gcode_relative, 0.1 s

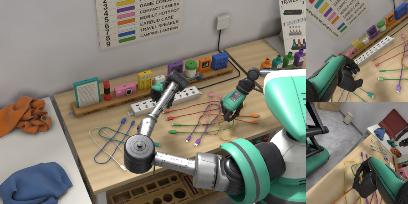R 476 -69 50, 1 -1 -100, -18 98 -1, 0, tips 18 38 107, 19 50 108, 6 44 65, -10 40 58, -21 40 52. L 557 204 186, 0 1 -100, -100 0 0, 24, tips 15 -28 124, 21 -66 126, 4 -67 125, -12 -67 122, -28 -69 109. Base. Camera -553 779 1324, 67 -31 -67, -42 -91 1

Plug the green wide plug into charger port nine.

T1 G91 G1 X1.4 Y2.5 Z20.8
T1 M100 (middle) 0.0 1.0 -0.4
T2 G91 G1 X0.0 Y0.0 Z0.0 A0.0 B0.0 C0.0 S24.2
